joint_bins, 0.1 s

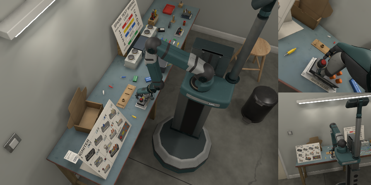R joints 83 61 134 -53 11, 128 -373 70, 11 -1 -99, -2 -100 0, 26, tips 15 18 124, 15 75 125, 7 44 74. Torso joints 791. Base. Camera 1058 29 1614, -52 -24 -82, -41 91 0

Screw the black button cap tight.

128 124 131 129 128 67 128 128 128 128 128 128 128 128 128 128 128 128 128
